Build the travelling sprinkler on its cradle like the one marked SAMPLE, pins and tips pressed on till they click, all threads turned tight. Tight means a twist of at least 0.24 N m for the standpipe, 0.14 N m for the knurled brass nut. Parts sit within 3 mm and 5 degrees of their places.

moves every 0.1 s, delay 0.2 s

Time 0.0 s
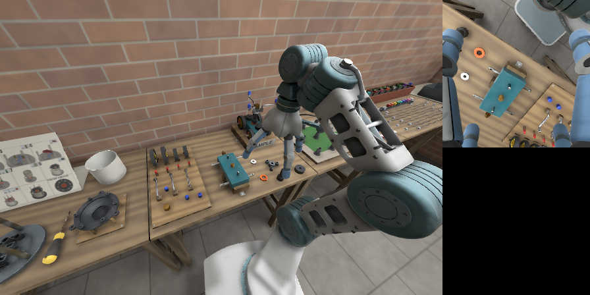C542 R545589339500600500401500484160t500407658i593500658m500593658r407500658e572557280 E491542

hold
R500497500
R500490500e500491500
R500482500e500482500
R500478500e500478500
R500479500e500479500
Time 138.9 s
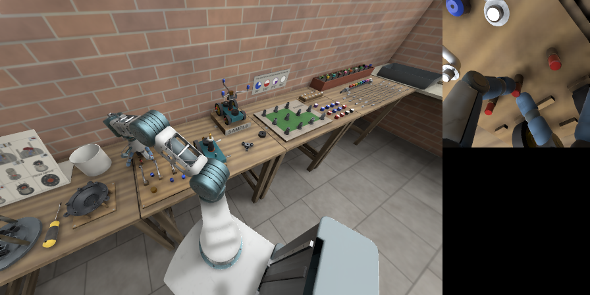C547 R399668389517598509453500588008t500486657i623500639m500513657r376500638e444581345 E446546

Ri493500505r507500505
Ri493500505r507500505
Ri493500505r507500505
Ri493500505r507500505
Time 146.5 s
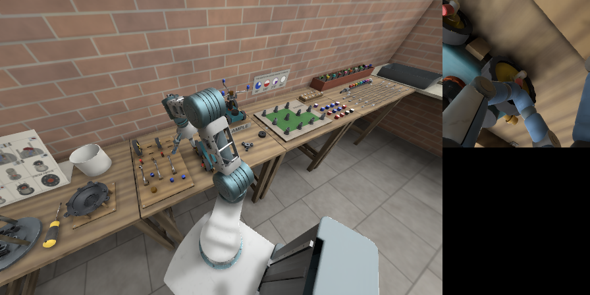C547 R461655400517598509455500589000t500494656i617500644m500507657r383500644e490561343 E446546

R500511500i493500505m500460464r507500505
R501513500t500528479i493500504m500459463r507500504
R501514500t500528478m500459462r507500504
Rt500529478m500458461r506500504
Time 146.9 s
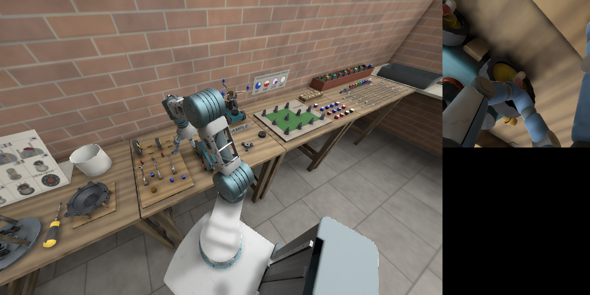C546 R461657401517598509455499590000t500494656i609500650m500506657r391500649e489562344 E446546

Rt500529477i496500502m500457460r505500503
Rt500530476i496500502m500457458
Rm500456457
Rt500531475i497500501m500455456r502500500
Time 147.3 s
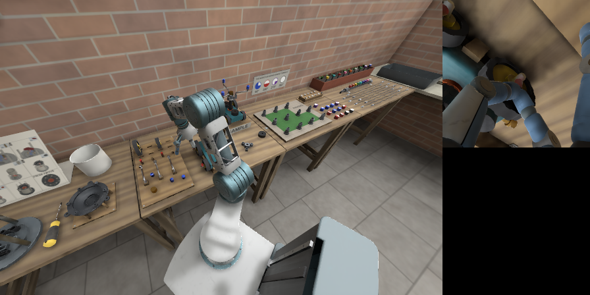C546 R461658401517598510455499590000t500494656i603500653m500506657r398500654e489562345 E446546

Rt500532474i498500501m500455455r501500500
Rt500532473i498500501m500454453r501500501
Rr501500501
hold
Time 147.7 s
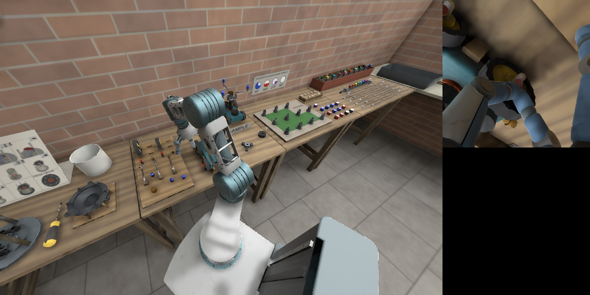C546 R461657401517598510455499590000t500494656i599500655m500506657r401500655e489562345 E446546

R500508500
R499499500i499500500r501500500
R499491499
R498486499
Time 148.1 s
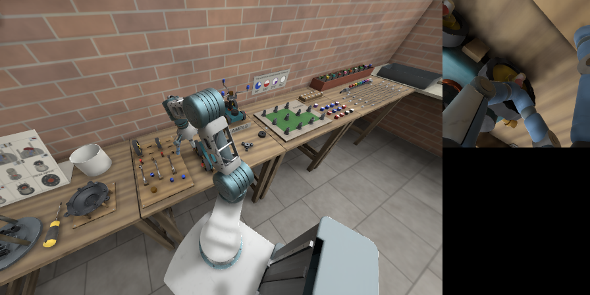C547 R461657400517598509455499589000t500494656i598500655m500506657r402500656e489562344 E446546

R499487499
R499494500
hold
hold
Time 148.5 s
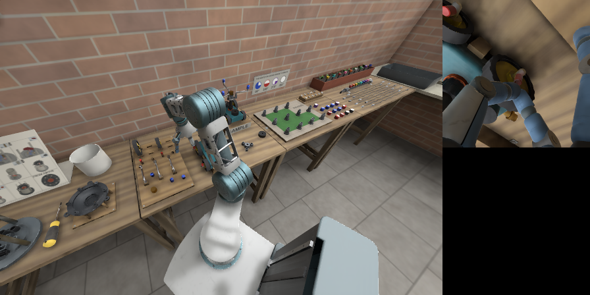C547 R461653400517598509455500589000t500495655i597500655m500506657r402500656e490561343 E446546

hold
Rt500510492i495500501m500476481r488500494
Rt500487498i487500504m500509500r480500487
Rt500486499i477500507r480500487
Rt500482501i477500506m500509500r483500488
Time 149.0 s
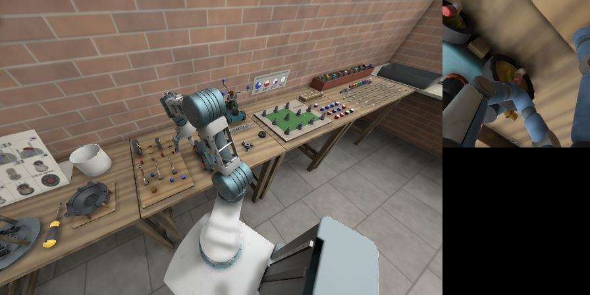C547 R461653400517598509455500589000t500493655i595500656m500506656r397500653e490561343 E446546

Rt500476504i477500505m500509500r487500489
Rt500475503i476500503m500509499
Rt500475502i476500501m500510500r496500496
Rt500482500i476500500m500512501
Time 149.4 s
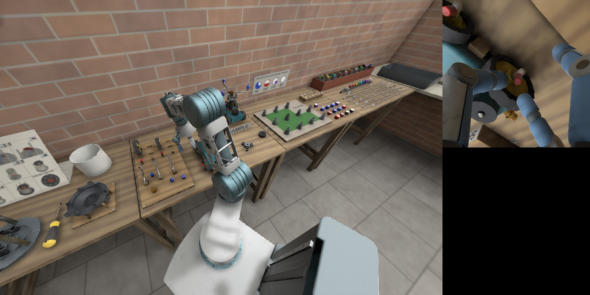C547 R461653400517598509455500589028t500469657i569500663m500516655r376500638e490561343 E446546

Rt500489500i477500498m500514502
Ri477500496m500515502
Ri477500495m500515502
Ri478500493m500515501
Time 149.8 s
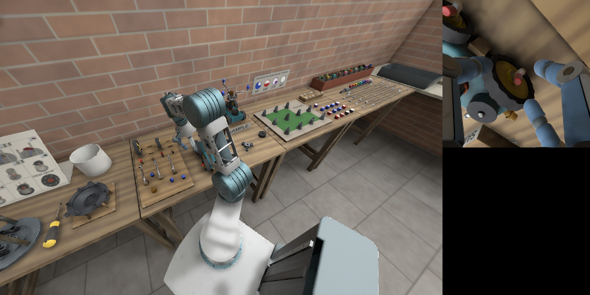C547 R461653400517598509455500589064t500447658i541500663m500530657r374500636e490561343 E446546

Ri479500492m500515500
R496499502500500501500i479500490m500513500
R489498504i480500489
R479496507499500502500i481500488
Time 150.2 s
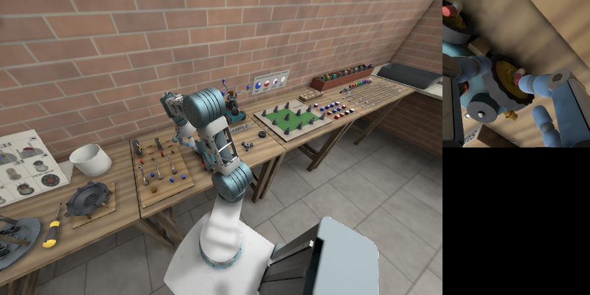C547 R460653400517598509455500589082t500446658i515500656m500547658r374500636e490561343 E446546

R469494510498499503500i482500487
R461493513498499504500i484500485
R456492515498499504500i485500485e475516516
R454491515498499504500i487500485
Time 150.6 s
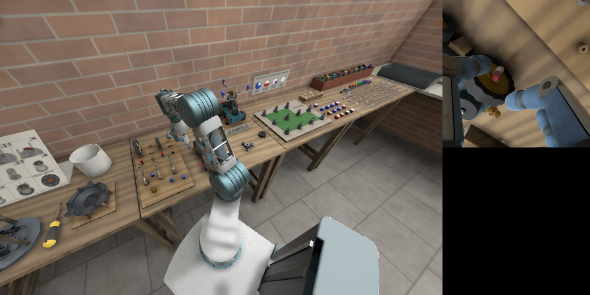C547 R450651403514599507454500589088t500446658i493500642m500553658r374500636e485563345 E446546

R454491515498499505500i491500487
R454492515498499505500i495500489
R454493515498499505500i497500491
R454495515498499504500i498500492
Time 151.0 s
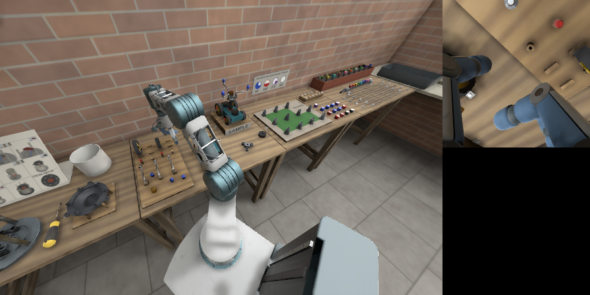C547 R430647409507600503453500589088t500446658i478500625m500553658r374500636e473570352 E446546

R454498515499499504500i499500492
R458504512499499503500i499500492
R465509509500499503500i499500492
R477511505i500500492
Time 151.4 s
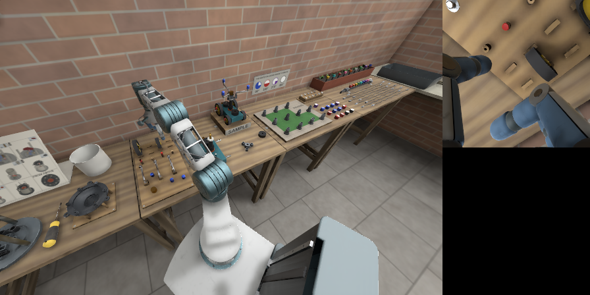C547 R411645415502600500452501588088t500446658i476500615m500553658r374500636e458580360 E446546

R489510503500500501500i500500492
Ri501500493e497502502
R499502501i501500493
Ri501500494
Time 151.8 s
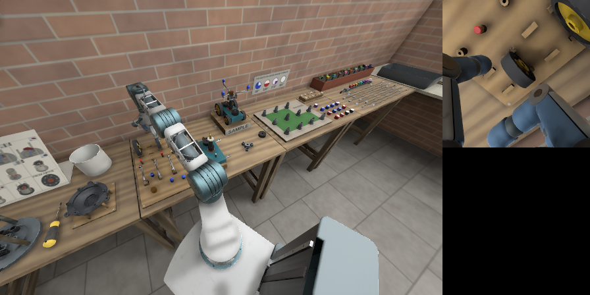C547 R402650417501600500452501588088t500446658i476500605m500553658r374500636e450590363 E446546

hold
hold
hold
R500504500
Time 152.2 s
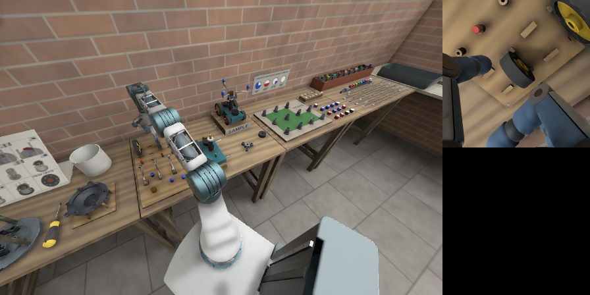C547 R402650417500600500452500588088t500446658i477500599m500553658r374500636e450589363 E446546

R500509500500501500500
R501517500
R500523500
R501526500
R500524500
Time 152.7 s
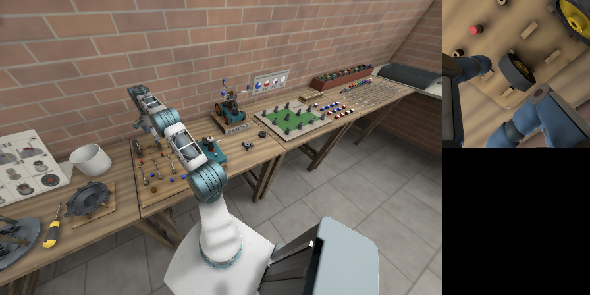C547 R402654417500600500452500588088t500446658i477500598m500553658r374500636e450589364 E446546

R500519500
R500512500
R500506500
hold
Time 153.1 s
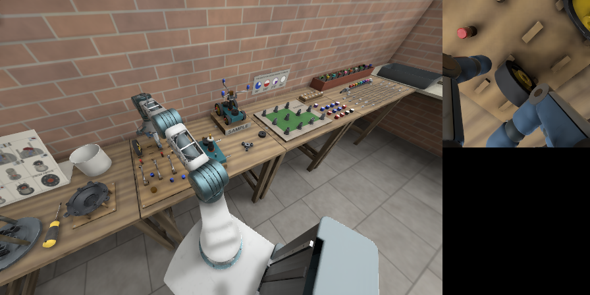C547 R402664417500600500452500588088t500446658i477500598m500553658r374500636e450591364 E446546

R500500500
hold
Rt500512500m500488500
Rt500515500m500486500
hold
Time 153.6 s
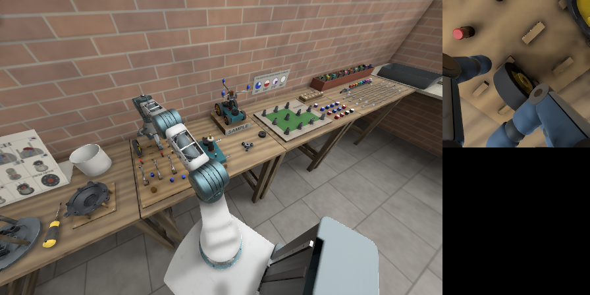C547 R402665417500600500452500588088t500446658i477500598m500553658r374500636e450592364 E446546

hold
Rt500504499m500495499
Rt500506498m500491498
Rt500508498m500488497
Rt500509498m500486497
